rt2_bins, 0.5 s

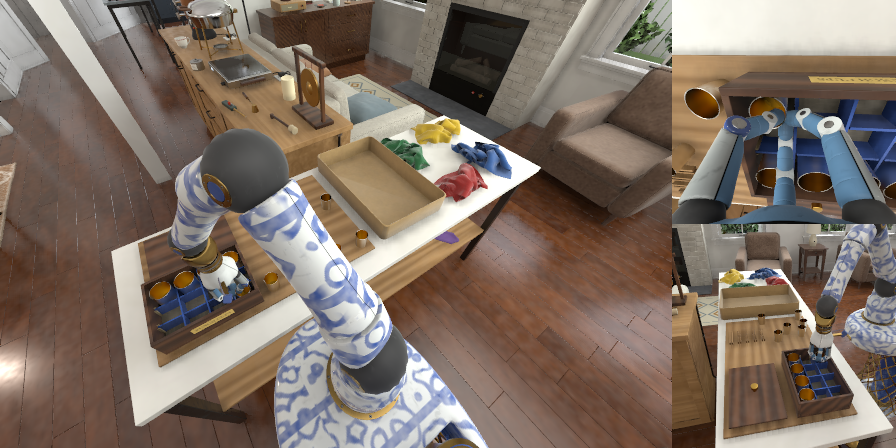R 431 167 71, -4 -8 -100, 52 85 -9, 0, tips 0 -8 146, 6 5 145, -5 5 145. Base. Camera 4 109 756, 53 -35 -77, -55 -83 0

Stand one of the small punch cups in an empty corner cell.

0 128 128 127 128 128 128 255 128 115 136 141 136 138 115 137 139 128 128 128
